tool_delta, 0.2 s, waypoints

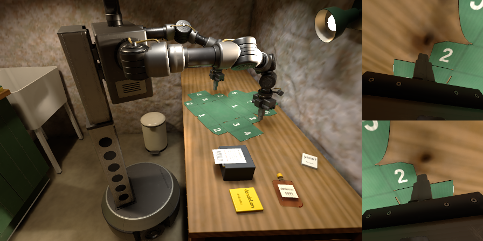R 406 559 833, 2 100 -5, 43 -5 -90, 0. L 224 559 1215, -3 100 4, 43 5 -90, 0. Base. Camera 598, -1 56 83, 100 2 0

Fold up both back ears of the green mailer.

R500501503500500500500 L500500501500501500500 B500500500
